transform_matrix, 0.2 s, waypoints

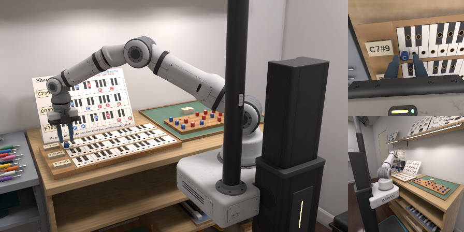R 562 486 61, -1 -1 -100, 3 -100 1, 30. Base. Camera -757 701 586, 83 -45 -33, -48 -88 -2
matrix: 0.999 0.032 -0.008 0.562 0.032 -0.999 -0.006 0.486 -0.008 0.005 -1.000 0.061; gripper: 0.030
base: 0.000 0.000 0.000

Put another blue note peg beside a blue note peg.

matrix: 0.999 0.032 -0.009 0.561 0.032 -0.999 -0.007 0.456 -0.009 0.006 -1.000 0.079; gripper: 0.031
base: 0.000 0.000 -0.001
